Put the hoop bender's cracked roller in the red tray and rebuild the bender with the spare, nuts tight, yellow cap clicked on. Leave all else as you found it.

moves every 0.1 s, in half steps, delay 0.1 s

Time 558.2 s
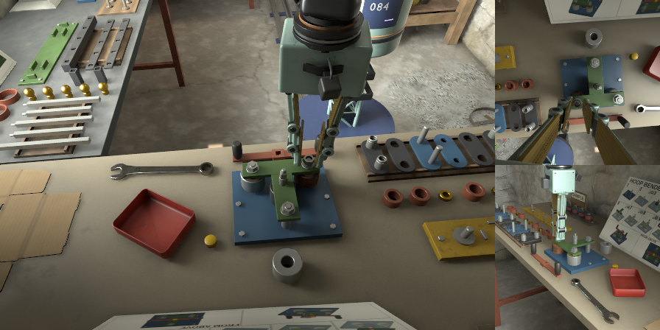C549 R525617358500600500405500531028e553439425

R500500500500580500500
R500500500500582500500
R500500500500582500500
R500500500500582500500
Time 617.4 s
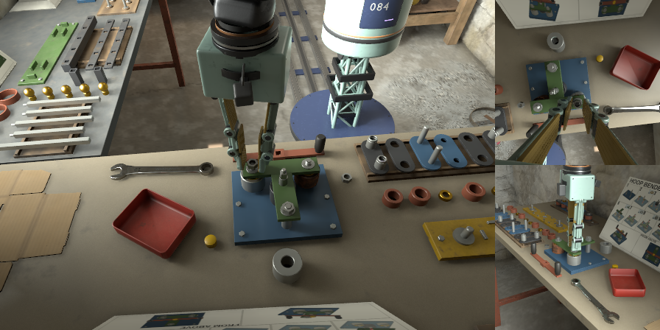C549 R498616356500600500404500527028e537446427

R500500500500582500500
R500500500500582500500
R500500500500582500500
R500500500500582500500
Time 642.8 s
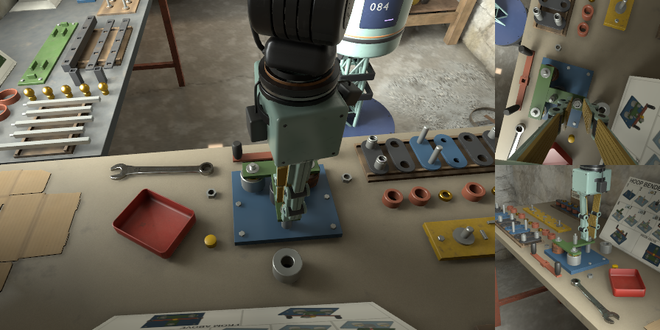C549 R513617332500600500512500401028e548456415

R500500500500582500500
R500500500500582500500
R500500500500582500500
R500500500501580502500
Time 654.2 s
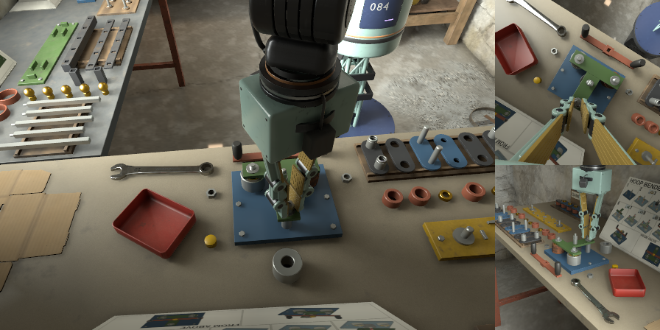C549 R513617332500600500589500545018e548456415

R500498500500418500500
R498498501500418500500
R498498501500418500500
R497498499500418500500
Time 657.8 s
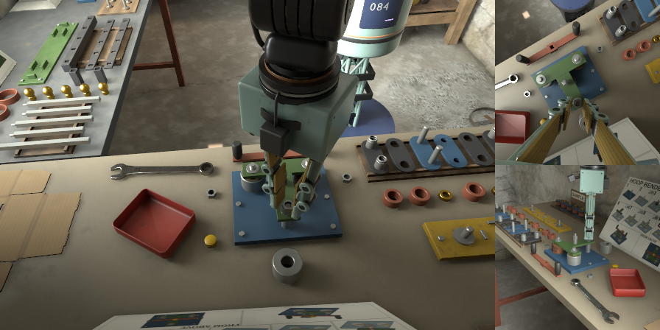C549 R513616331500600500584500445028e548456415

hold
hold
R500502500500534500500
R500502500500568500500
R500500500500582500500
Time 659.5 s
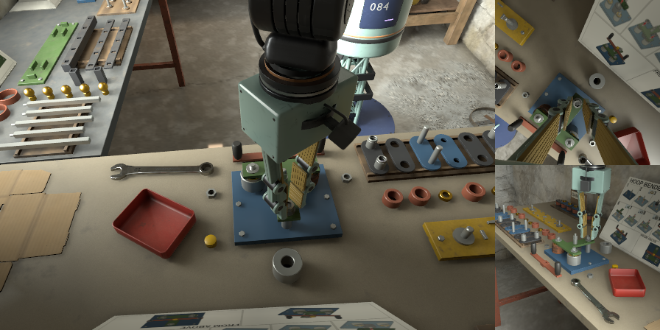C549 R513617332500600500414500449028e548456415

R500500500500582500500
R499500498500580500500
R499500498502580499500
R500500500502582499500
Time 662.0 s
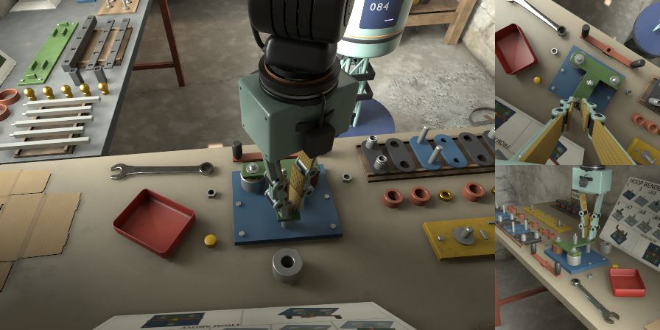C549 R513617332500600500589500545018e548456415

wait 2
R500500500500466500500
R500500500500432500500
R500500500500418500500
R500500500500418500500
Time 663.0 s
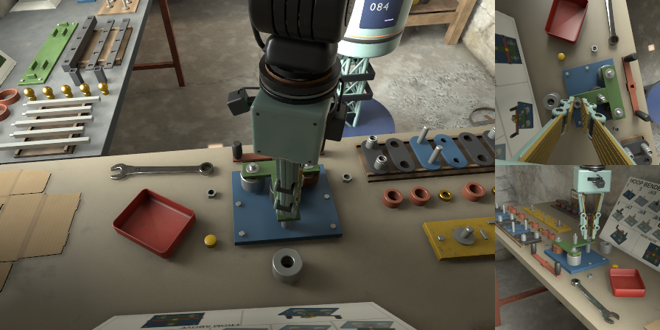C549 R513617332500600500523500597018e548456415

R500500500500418500500
R500500500500418500500
R500500500500418500500
R500500500500420500500
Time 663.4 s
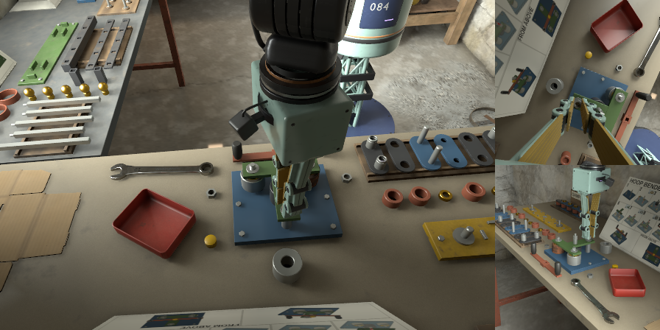C549 R513617332500600500463500593018e548456415

R500500500500420500500
R500500500500418500500
R500500500500418500500
R500500500500418500500
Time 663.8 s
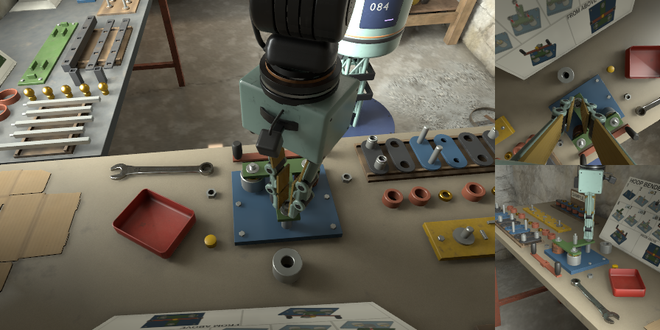C549 R513617332500600500412500548018e548456415

R500500500500418500500
R500500500500418500500
R500500500500418500500
R500500500500418500500
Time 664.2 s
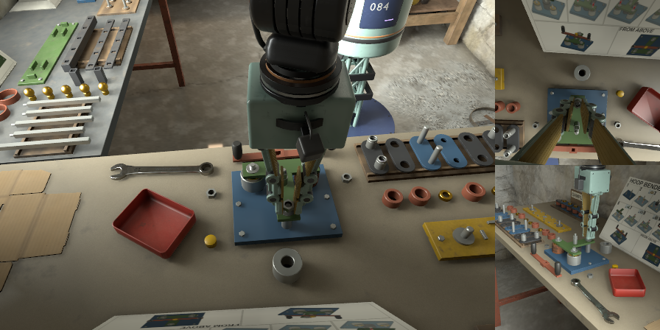C549 R513617332500600500400500496018e548456415

R500500500500418500500
R500500500500418500500
R500500500500418500500
R500500500500418500500
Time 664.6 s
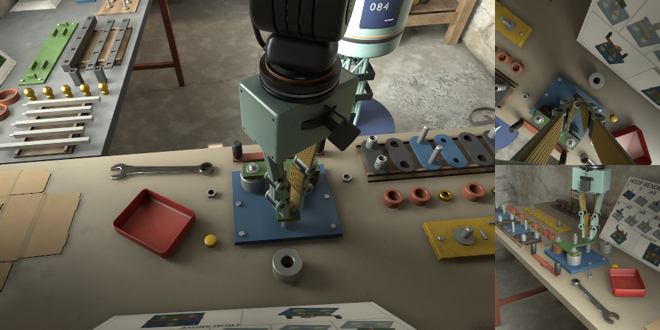C549 R513617332500600500421500439018e548456415

R500500500500418500500
R500500500500418500500
R500500500500420500500
R500500500500418500500
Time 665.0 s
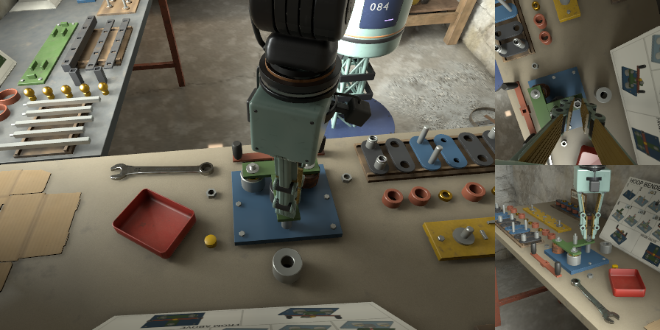C549 R513616332500600500471500404018e548456415

R500500500500418500500
R500500500500418500500
R500500500500418500500
R500500500500418500500
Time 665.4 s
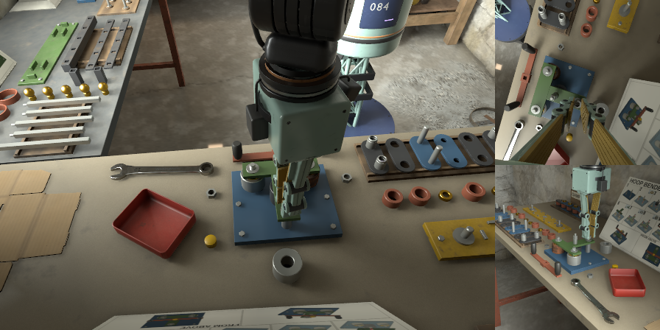C549 R513616332500600500539500408018e548456415

R500500500500418500500
R500500500500428500510
R500500500500458500500
R500500500500484500500
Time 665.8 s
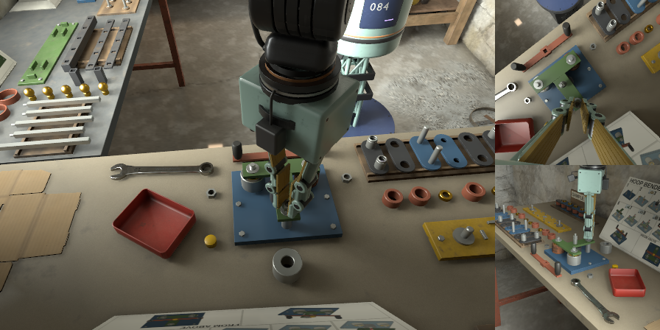C549 R513616332500600500582500443018e548456415

hold
hold
hold
hold
R500500500500534500500
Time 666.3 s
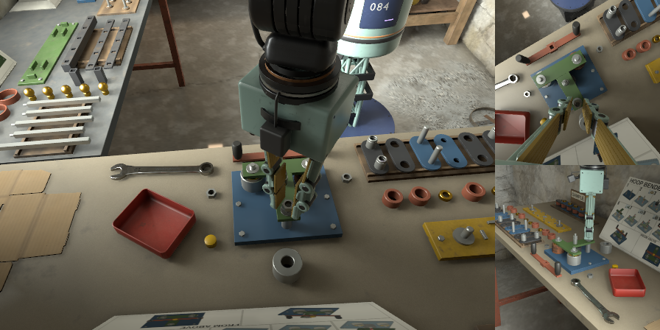C549 R513616332500600500584500445028e548456415

R500500500500568500500
R500500500500582500500
R500500500500582500500
R500500500500582500500
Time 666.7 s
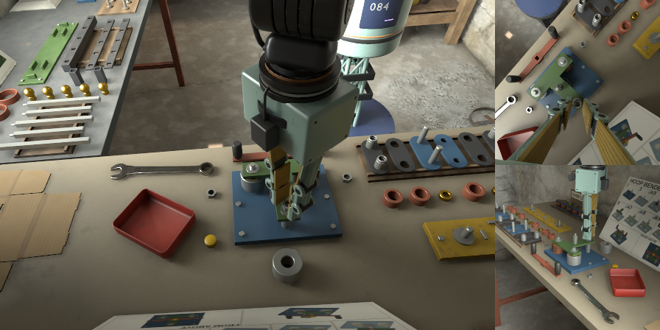C549 R513616332500600500555500417028e548456415

R500500500500582500500
R500500500500582500500
R500500500500582500500
R500500500500582500500
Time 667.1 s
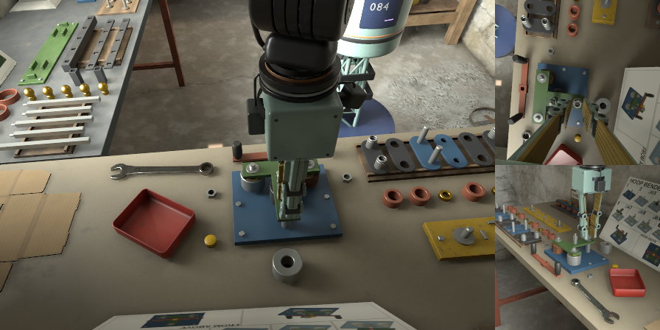C549 R513616332500600500497500400028e548456415

R500500500500582500500
R500500500500582500500
R500498500500582500500
R502498499500580500500
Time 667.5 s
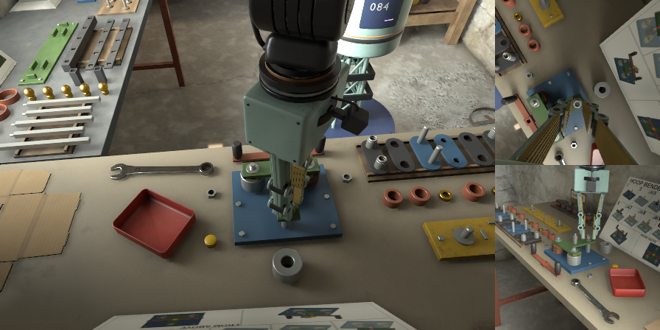C549 R513616332500600500439500421028e548456415

R502500499500582500500
R500502500500582500500
R500500500500582500500
R500498500500582500500
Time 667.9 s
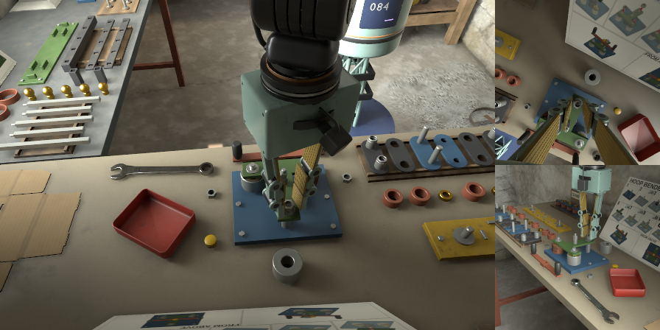C549 R513616332500600500405500470028e548456415

R500500500500582500500
R500500500500582500500
R500500500500582500500
R500500500500582500500
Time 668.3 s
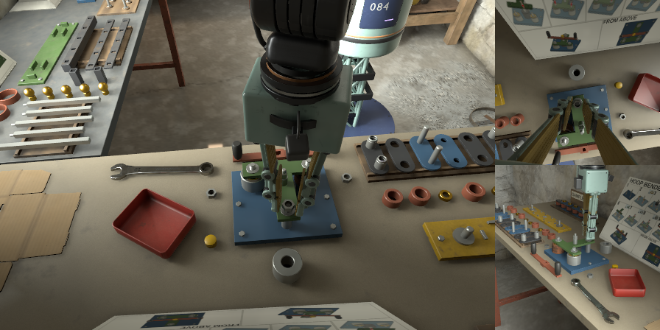C549 R513616332500600500408500538028e548455415

R500500500500582500500
R500500500500580500500
R500500500499580498500
R500500500499582498500
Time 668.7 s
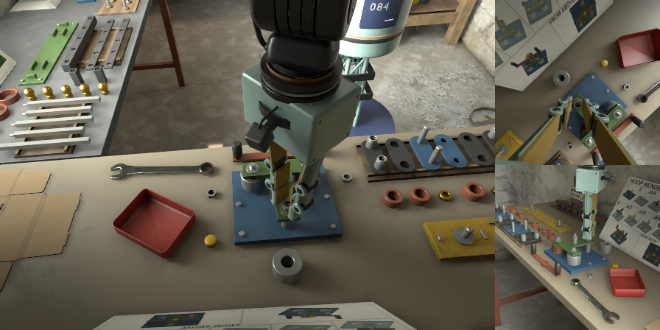C549 R513616332500600500440500580028e548456415

R500500500500582500500
R500500500500582500500
R500500500500582500500
R500500500500582500500
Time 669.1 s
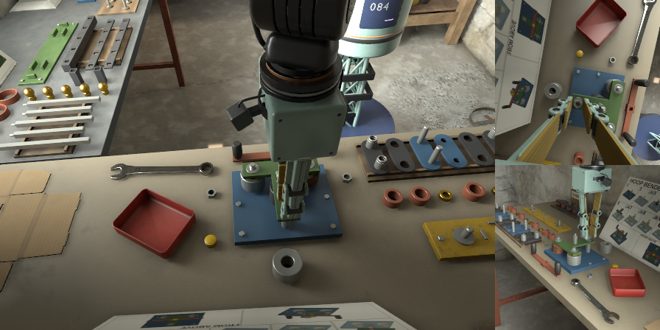C549 R513616332500600500505500600028e548456415

R500500500500582500500
R500500500500582500500
R500500500500582500500
R500500500500580500500
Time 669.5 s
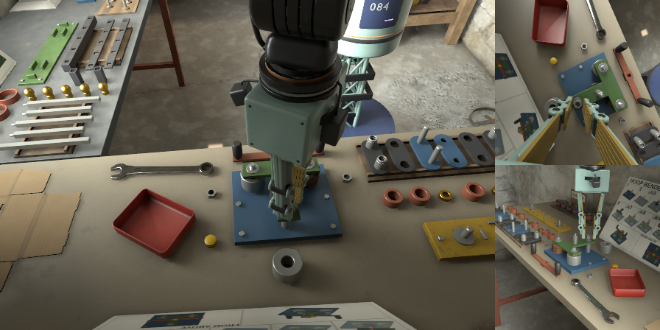C549 R513616332500600500563500578028e548456415

R500500500500572500472
R500500500500544500500
R500500500500516500500
R500500500
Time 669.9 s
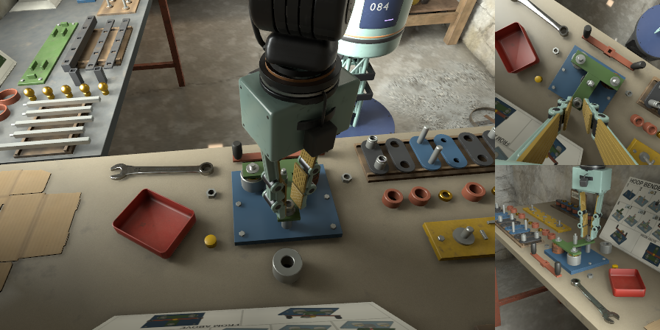C549 R513616332500600500589500546028e548456415

hold
hold
hold
hold
R500500500500466500500
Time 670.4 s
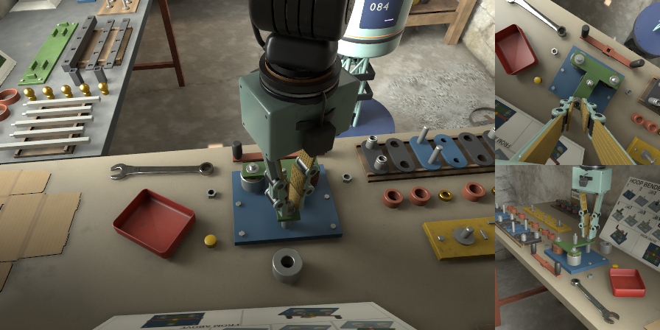C549 R513616332500600500589500545018e548456415

R500500500500432500500
R500500500500418500500
R500500500500420500500
R500500500500420500500
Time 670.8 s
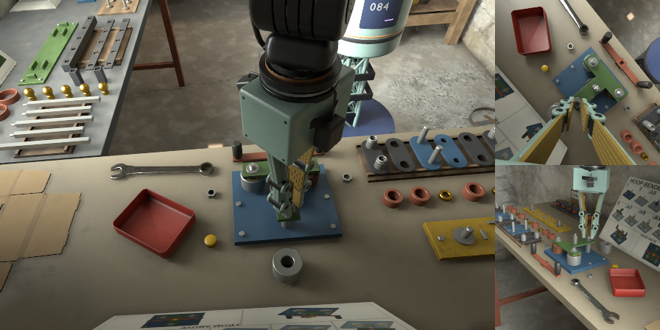C549 R513616332500600500565500576018e548456415

R500500500500418500500
R500500500500418500500
R500500500500418500500
R500500500500420500500
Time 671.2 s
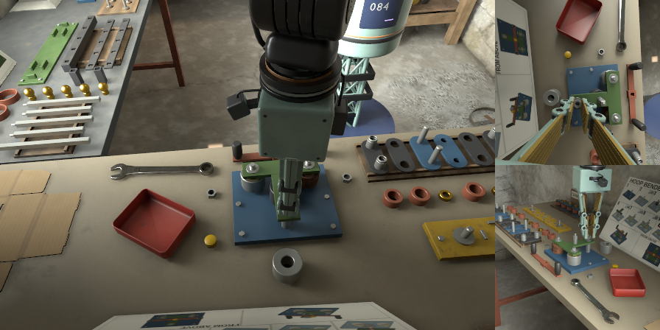C549 R513616332500600500501500600018e548456415

R500500500500420500500
R500500500500418500500
R500500500500418500500
R500498500500420500500
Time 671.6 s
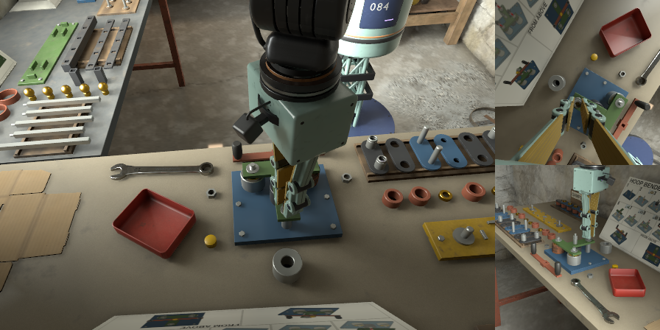C549 R513616332500600500450500587018e548456415

R500498500500420500500
R500498500500418500500
R500498500500418500500
R500498500500420500500
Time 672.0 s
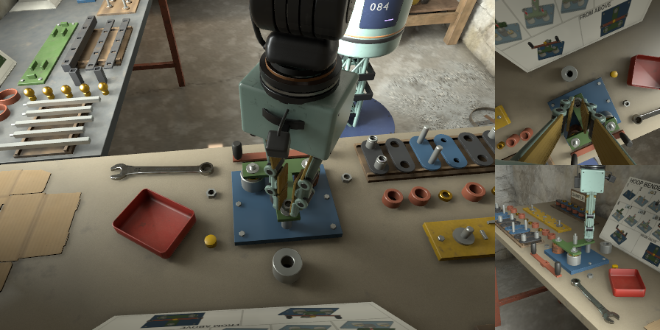C549 R513616332500600500409500542018e548455415

R500498500500420500500
R500498500500418500500
R500498500500418500500
R500498500500420500500
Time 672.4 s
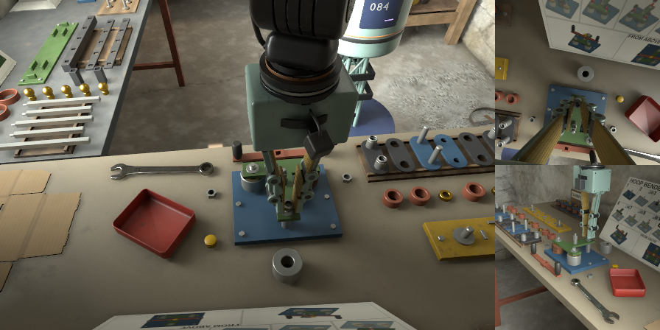C549 R513616332500600500402500482018e548455415

R502498499500420500500
R502498499500418500500
R502498499500418500500
R500498500500420500500
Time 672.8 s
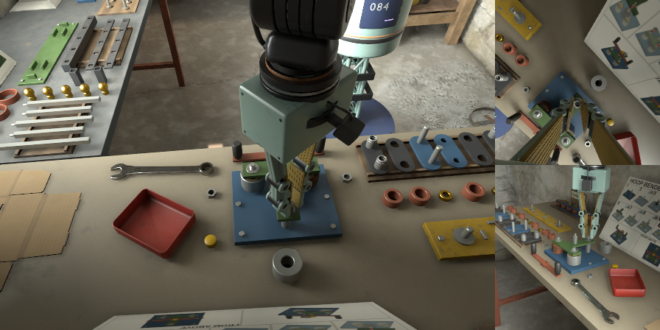C549 R513616332500600500435500424018e548455415

R500498500500420500500
R500498500500418500500
R502498499500418500500
R502498499500420500500
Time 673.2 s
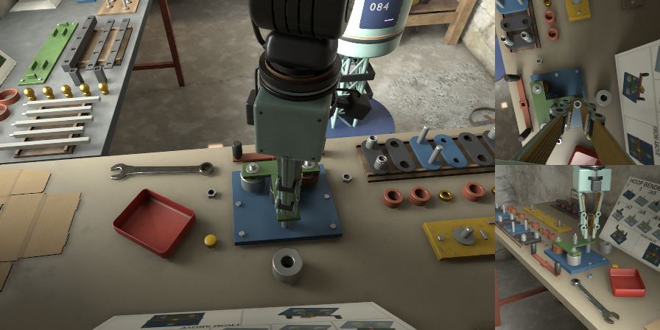C549 R513616332500600500483500401018e548455415

R502498499500420500500
R500498500500418500500
R500498500500418500500
R500496500500440500500
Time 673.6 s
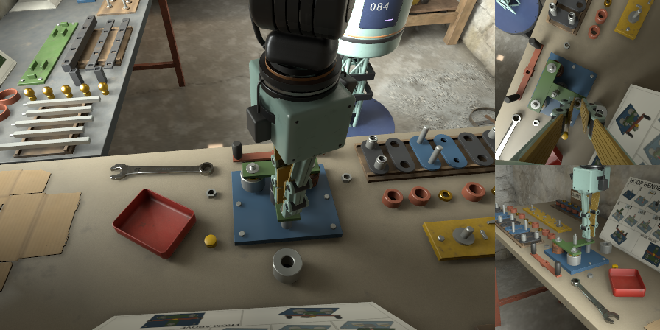C549 R513616332500600500550500413018e548455415

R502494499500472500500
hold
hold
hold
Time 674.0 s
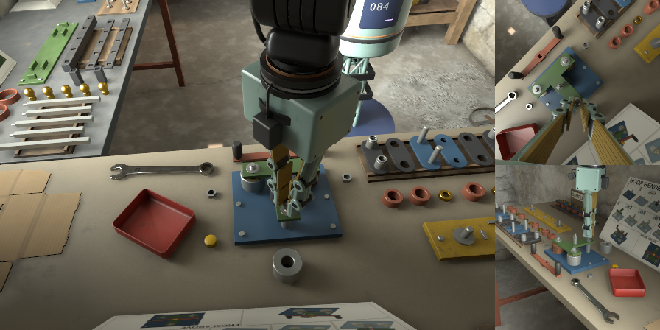C549 R514615331500600500566500425018e548455415

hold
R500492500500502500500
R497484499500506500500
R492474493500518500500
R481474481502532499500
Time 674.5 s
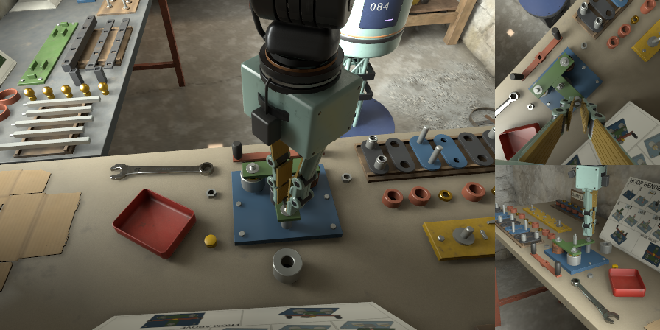C549 R513612331500600499561500421018e548453416

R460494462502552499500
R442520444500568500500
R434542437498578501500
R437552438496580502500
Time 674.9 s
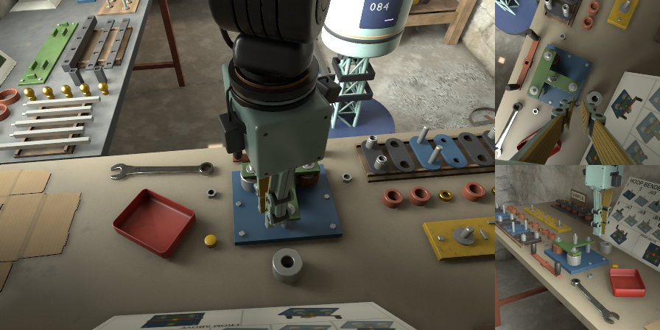C549 R504613322501600502526501403018e544461413

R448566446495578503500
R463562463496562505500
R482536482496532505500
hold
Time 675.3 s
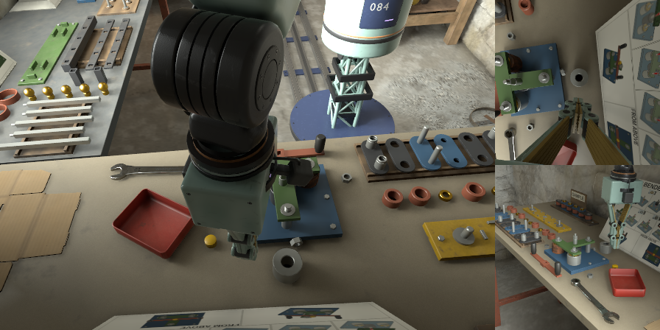C549 R495625313501600502476502403000e538483406

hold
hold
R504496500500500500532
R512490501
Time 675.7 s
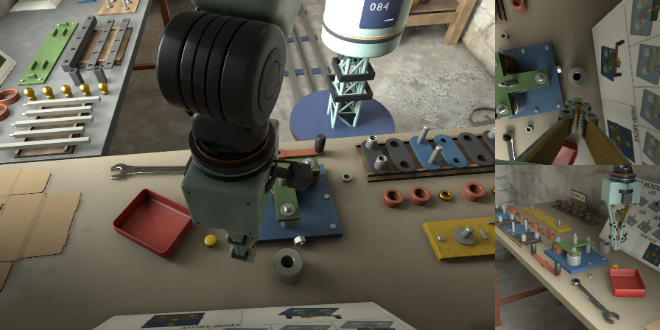C549 R495625313500600500475500403000e538482406

R526482502
R543476505
R567466508
R587460507500500500500
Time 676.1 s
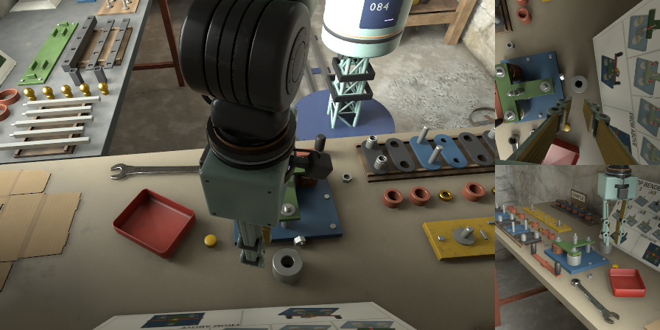C549 R504619314500600500475500403032e543474407

R598466511
R598476511
R583488509
R564494507
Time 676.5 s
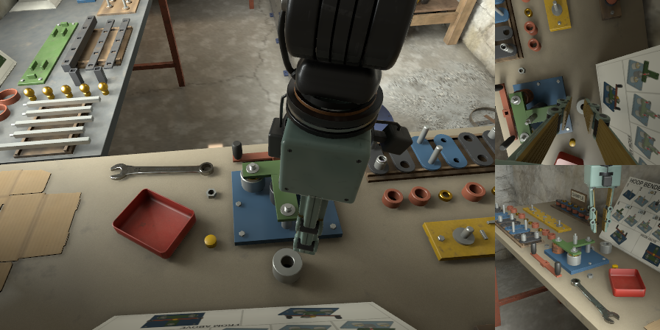C549 R522614316499600499475499403032e553464408

R538500503
R520500503
R507500501
hold
